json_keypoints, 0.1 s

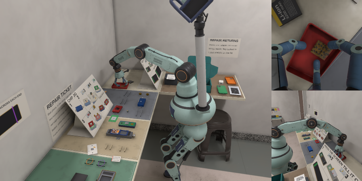R 439 -464 24, -23 -12 -97, 19 97 -17, 55, tips 0 -35 136, 31 18 138, -31 18 138. Base. Camera 349 1400 897, -1 -89 -45, -100 3 -3
{"arm": {"points": [466.9, -449.3, 140.0, 431.9, -500.1, 30.4, 446.1, -427.2, 18.0], "thumb": [0.0, -34.9, 136.5], "index": [31.2, 18.1, 137.9], "middle": [-31.3, 17.9, 137.6]}, "base": [0.0, 0.0, 0.000]}

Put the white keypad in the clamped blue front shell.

{"arm": {"points": [466.9, -449.3, 165.0, 431.9, -500.1, 55.4, 446.1, -427.2, 43.0], "thumb": [0.0, -35.0, 136.5], "index": [31.6, 18.3, 137.7], "middle": [-31.5, 18.3, 137.5]}}
